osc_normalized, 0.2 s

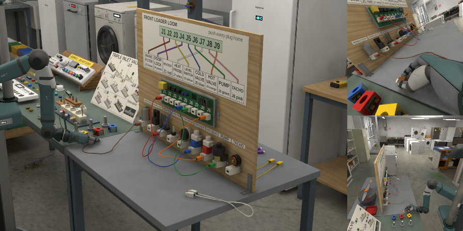R 204 534 13, -32 86 -40, 94 35 0, 5, tips 15 33 124, 17 61 126, 7 45 62. Base. Camera 2587 -144 995, -86 40 -33, 42 91 -1

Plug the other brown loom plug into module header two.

[0.000, 0.000, -0.003, 0.000, 0.000, 0.000, 1.00, -0.006, -0.072, 0.022, -0.008, 0.076, 0.026, 0.000, 0.000, 0.000, 0.000, 0.000, 0.000]
